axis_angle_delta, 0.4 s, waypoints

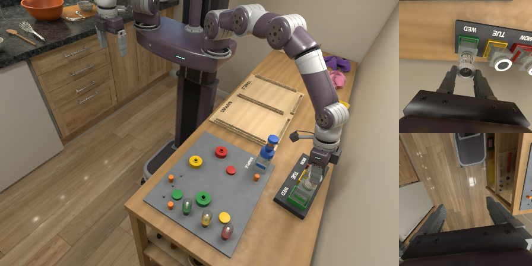R 326 -127 1196, 0 0 -100, 0 100 0, 94. L 315 734 1043, 5 27 -96, -99 17 0, 41. Base. Camera 940 590 1641, -65 -31 -69, -52 85 10

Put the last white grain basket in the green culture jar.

right position: 0.0 0.0 0.0
left position: -0.1 -0.1 -3.9; rotation: 0.90 0.03 -0.44 0.1; gripper: 3.5
base: 0.0 0.0 0.0
